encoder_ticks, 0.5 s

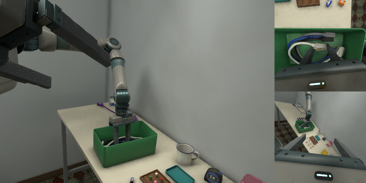R joints 49 41 0 115 -79 96 -42, 562 -233 550, 30 83 -47, 90 -8 43, 128. L joints 87 48 -128 106 71 -43 -156, 541 287 55, 9 -13 -99, -67 -74 3, 55. Torso joints 849. Camera 737 -546 627, -16 94 -30, 98 19 8
2608,2510,2053,3360,1149,3135,1566,128,3036,2596,588,3258,2858,1559,278,55,849

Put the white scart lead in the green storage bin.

2608,2510,2053,3360,1149,3135,1567,128,3035,2595,589,3259,2857,1557,286,75,849
